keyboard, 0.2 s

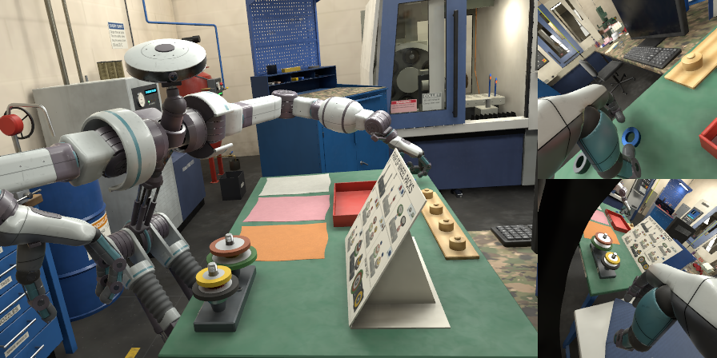R -328 320 581, 0 100 -1, 80 1 60, 58, tips 21 18 154, 30 97 155, 6 97 155. L 503 529 1643, 4 100 -1, -92 4 39, 29, tips 24 -24 133, 25 -92 135, 9 -54 93. Base. Camera 546, -3 28 96, 99 11 0

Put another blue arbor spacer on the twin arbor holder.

L> f5
